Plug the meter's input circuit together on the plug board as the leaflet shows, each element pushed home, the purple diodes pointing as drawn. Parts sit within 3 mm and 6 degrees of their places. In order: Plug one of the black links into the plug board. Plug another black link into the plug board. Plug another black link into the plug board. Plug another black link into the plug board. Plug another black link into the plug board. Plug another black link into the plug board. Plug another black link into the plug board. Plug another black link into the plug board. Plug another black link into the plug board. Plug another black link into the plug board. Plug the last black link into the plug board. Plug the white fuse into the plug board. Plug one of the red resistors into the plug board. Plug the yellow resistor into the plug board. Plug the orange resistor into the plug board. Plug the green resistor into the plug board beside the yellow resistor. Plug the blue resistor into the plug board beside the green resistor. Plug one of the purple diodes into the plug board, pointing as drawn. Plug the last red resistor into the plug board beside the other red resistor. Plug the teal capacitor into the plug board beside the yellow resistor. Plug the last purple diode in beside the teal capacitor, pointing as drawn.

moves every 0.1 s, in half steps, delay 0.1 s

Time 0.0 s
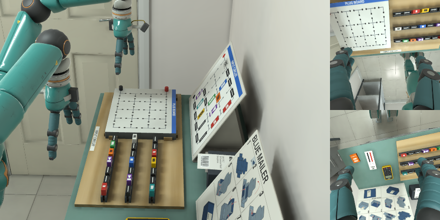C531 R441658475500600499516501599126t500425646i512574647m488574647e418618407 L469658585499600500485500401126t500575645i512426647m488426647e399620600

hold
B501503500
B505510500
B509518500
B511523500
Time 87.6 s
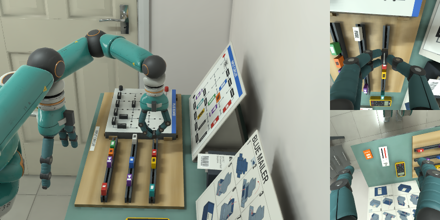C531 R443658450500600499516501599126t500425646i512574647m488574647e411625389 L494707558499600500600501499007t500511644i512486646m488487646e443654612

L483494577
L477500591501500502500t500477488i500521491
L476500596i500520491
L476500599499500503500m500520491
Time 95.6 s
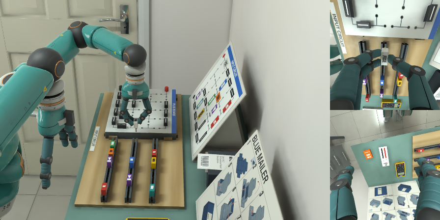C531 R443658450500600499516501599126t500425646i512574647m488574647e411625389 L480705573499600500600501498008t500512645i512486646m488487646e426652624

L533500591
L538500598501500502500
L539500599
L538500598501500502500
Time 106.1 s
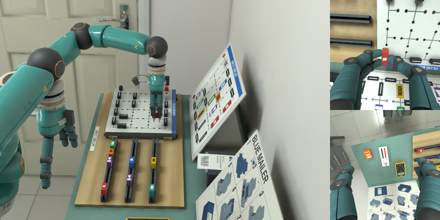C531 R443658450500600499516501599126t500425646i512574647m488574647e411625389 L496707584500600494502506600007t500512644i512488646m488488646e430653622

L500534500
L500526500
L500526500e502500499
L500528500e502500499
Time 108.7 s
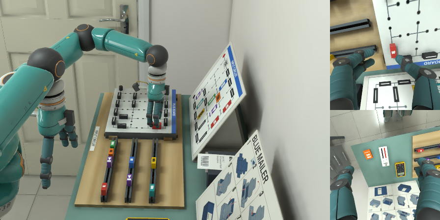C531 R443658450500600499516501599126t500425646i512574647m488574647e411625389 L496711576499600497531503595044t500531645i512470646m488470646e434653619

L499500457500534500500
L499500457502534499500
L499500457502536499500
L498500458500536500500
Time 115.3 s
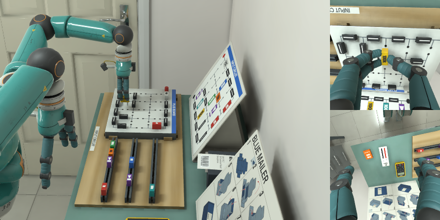C531 R443658450500600499516501599126t500425646i512574647m488574647e411625389 L465710615498600495504505600007t500512643i512487645m488488645e393650633

L500524500
L500528500
L500530500
L500534500t500473484i500524489m500526486
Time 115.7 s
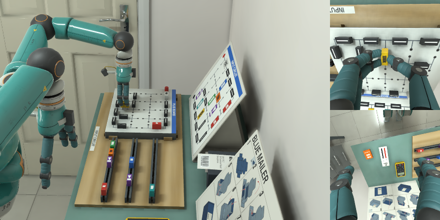C531 R443658450500600499516501599126t500425646i512574647m488574647e411625389 L465716615498600495506505600007t500512643i512487645m488488645e393650633

L500532500
L500526500t500472483m500524488
L500512500
L500500500
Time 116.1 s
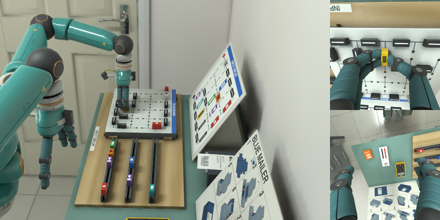C531 R443658450500600499516501599126t500425646i512574647m488574647e411625389 L465718615499600495506505600007t500511643i512487645m488488645e394649633

L500498500
hold
hold
hold
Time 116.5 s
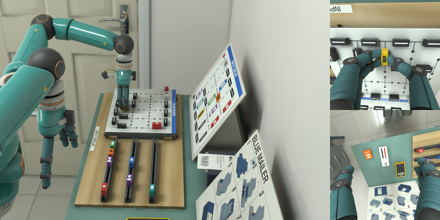C531 R443658450500600499516501599126t500425646i512574647m488574647e411625389 L465717615498600495506505600007t500512643i512487645m488488645e394649633

L500502500t500478488i500518491m500519491
Lt500492497i500507498m500507498
L500500500t500501500i500499500m500499500
L500494500t500502500i500498500m500498500
L500476500t500503500i500497500m500497500
L499460498t500503500i500496500m500496500
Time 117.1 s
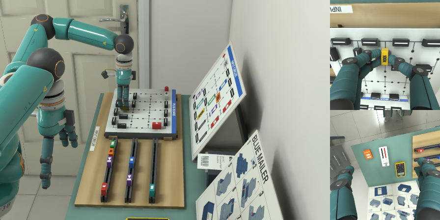C531 R443658450500600499516501599126t500425646i512574647m488574647e411625389 L465716615498600495506505600013t500515644i512484646m488485646e394649633

L498470489500510500500t500513501i500488500m500487500
L500490478502522499500t500515501i500487500m500486500e508508502
L498500462502532499500t500512501m500488500
L497500449500536500500t500507501i500494501
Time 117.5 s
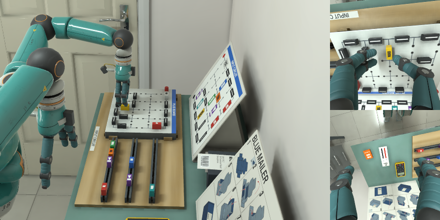C531 R443658450500600499516501599126t500425646i512574647m488574647e411625389 L465711612498600496517505598036t500527645i512473646m488474646e393650633

L495500440503538501500
L495500436502538499500
L495502433500538500500
L494500431500538500500
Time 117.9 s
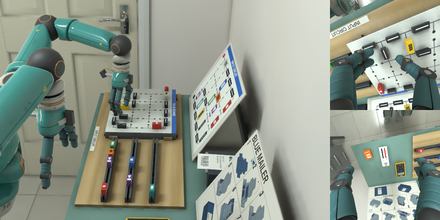C531 R443658450500600499516501599126t500425646i512574647m488574647e411625389 L464711596497600497548504588045t500532645i512469647m488469646e399650633

L494500434502538499500
L494500434501538497500
L495500433500538500500
L495500433500538500500
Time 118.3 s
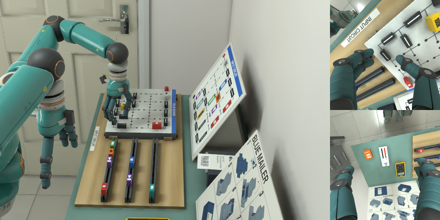C531 R443658450500600499516501599126t500425646i512574647m488574647e411625389 L463711583498600499569502572045t500532645i512469647m488469646e405650632

L495500433499538498500
L495500433499538498500
L494500434500536500500
L494500434500536500500
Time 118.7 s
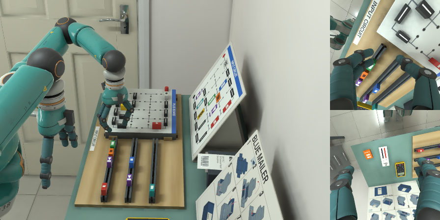C531 R443658450500600499516501599126t500425646i512574647m488574647e411625389 L461711567498600500588501547045t500532645i512469647m488469646e418651627

L494502434499538498500e553496471
L495502433499538498500
L495502436499538498500
L495506443499536498500
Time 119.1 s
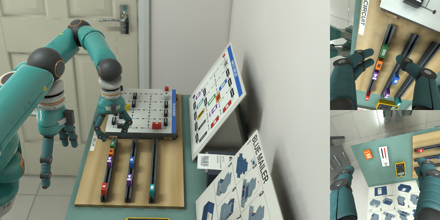C531 R443658450500600499516501599126t500425646i512574647m488574647e411625389 L460712552499600500598501519045t500532645i512469647m488469646e431650621

L496510455499532498500
L497512468500528500500
L499508481500516500500
hold
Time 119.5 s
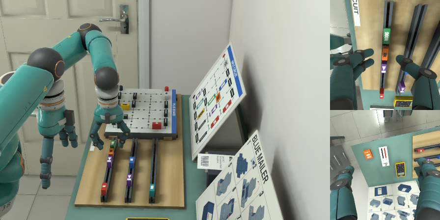C531 R443658450500600499516501599126t500425646i512574647m488574647e411625389 L459714545500600500600500499045t500532645i512469647m488469646e437651616

hold
hold
L500516500t500492500i500509500m500507501
L500530500t500488500i500513500m500511501
L501530502t500488500i500513500m500511500
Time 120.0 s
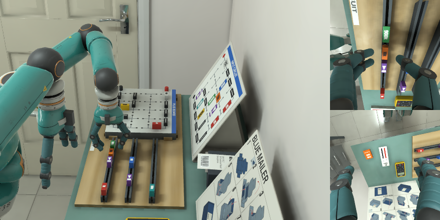C531 R443658450500600499516501599126t500425646i512574647m488574647e411625389 L460716544500600500600500499038t500528645i512473647m488472647e438652616

L501520502t500488500i500513500m500513500
Lt500497499i500503499m500503499
L498502501t500486494i500512495m500512496
Lt500495500i500504500m500505500
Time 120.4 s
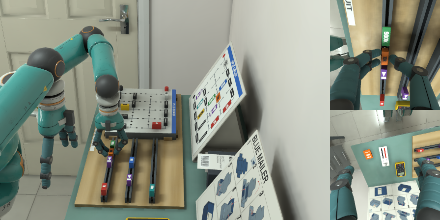C531 R443658450500600499516501599126t500425646i512574647m488574647e411625389 L460720545500600500600500499015t500516645i512485646m488484646e438653616

L500498500t500503502i500498501m500500501
L500486500t500491496i500508497m500507497
L500474500t500477487i500518491m500517492
L500454500t500471482i500523488m500521489e492478498
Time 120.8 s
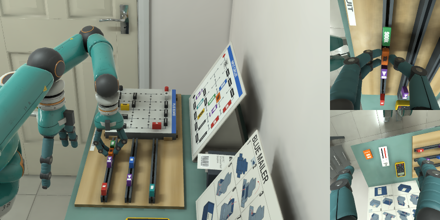C531 R443658450500600499516501599126t500425646i512574647m488574647e411625389 L460718545500600500600500499010t500514644i512487646m488487646e438652616

L501440502m500521489
L506446513t500473483i500523488m500522489
L514462527499500503500
L521482549
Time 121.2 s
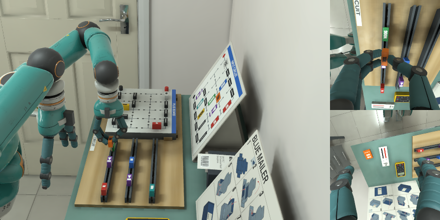C531 R443658450500600499516501599126t500425646i512574647m488574647e411625389 L461706547500600500600500499007t500512643i512488645m488487645e434649618

L531494566501500502500
L536500577501500502500
L540502584
L540500587501500502500
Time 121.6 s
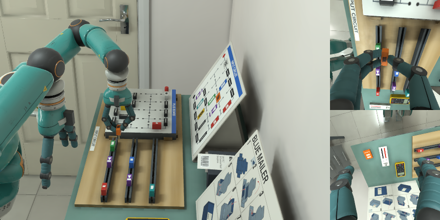C531 R443658450500600499516501599126t500425646i512574647m488574647e411626389 L467705562498600500600502499007t500512643i512488645m488487645e425650624

L540500587
L539500585
L539500585501500502500
L540500584
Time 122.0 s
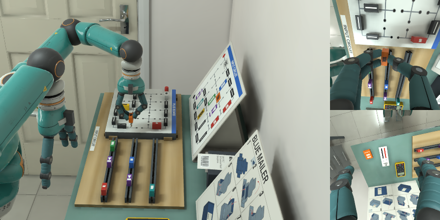C531 R443658450500600499516501599126t500425646i512574647m488574647e411626389 L475705578497600500600503499007t500512643i512488645m488487645e420651627

L540500584
L538502581
L535504576501500502500
L529506560m500523488
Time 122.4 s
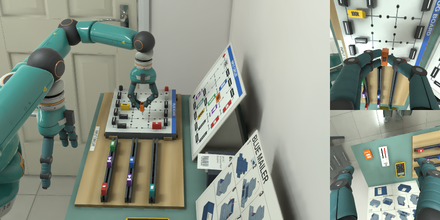C531 R443658450500600499516501599126t500425646i512574647m488574647e411626389 L485705599495600499600505499007t500512643i512488645m488487645e419652628

L521508541
L510506522
hold
hold
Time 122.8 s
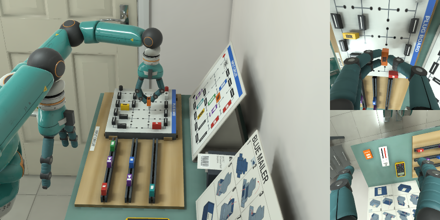C531 R443658450500600499516501599126t500425646i512574647m488574647e411626389 L488707607495600500600505499007t500512643i512488645m488487645e420652627

hold
L502516499502498503500
L503532501503496508500e517502493
L503534501e513498494
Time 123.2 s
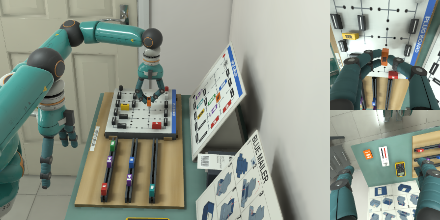C531 R443658450500600499516501599126t500425646i512574647m488574647e411625389 L488709607493600501600507500007t500512643i512488645m488487645e421653627

L502526499
L499526498
L498528501
L498530501
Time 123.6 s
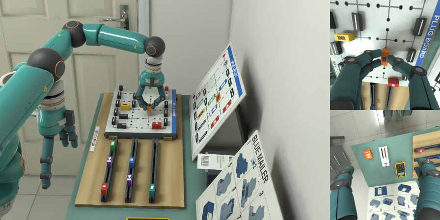C531 R443658450500600499516501599126t500425646i512574647m488574647e411625389 L489714607491600501600509501007t500512643i512488645m488487645e422653627

L500534500
L500532500
L498530501
L498512501
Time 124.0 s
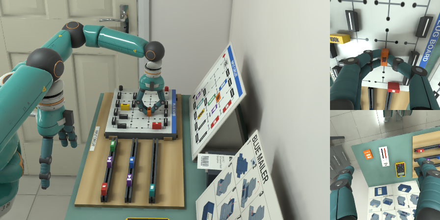C531 R443658450500600499516501599126t500425646i512574647m488574647e411625389 L489718607492600501600508501007t500511642i512487645m488487645e422653627

L498498501
L500498500
L500498500
hold
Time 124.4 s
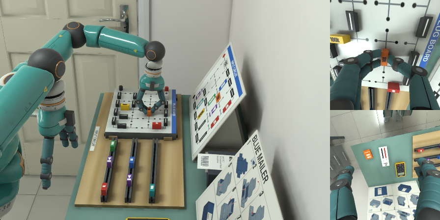C531 R443658450500600499516501599126t500425646i512574647m488574647e411625389 L489718607491600501600509501007t500511642i512487645m488487645e422654627

hold
L500500500t500479489i500518492m500517493
Lt500493497i500507498m500506498
Lt500501500i500499500m500499500
L500494500t500502500i500498500m500498500
L500474500t500503500i500497500m500497500
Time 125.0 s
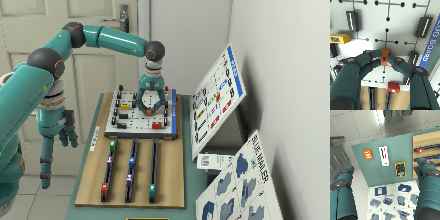C531 R443658450500600499516501599126t500425646i512574647m488574647e411625389 L489718607491600501600509501012t500514643i512485646m488485645e422653627

L499456498t500503500i500496500m500496500
L491466487t500514501i500486500m500487500
L484488472t500515502i500486501m500487501
L473500453499500498500t500512502
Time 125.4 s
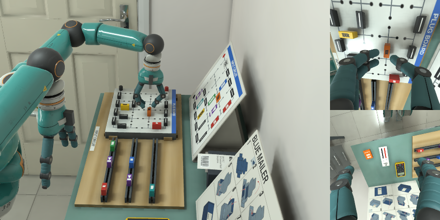C531 R443658450500600499516501599126t500425646i512574647m488574647e411625389 L487711604492600501600508501033t500525644i512475646m488475646e421652627

L464500437499502496500t500506501m500495501
L458500425
L454500418499500498500t500502500m500498500
L452500416498500497500i500499500
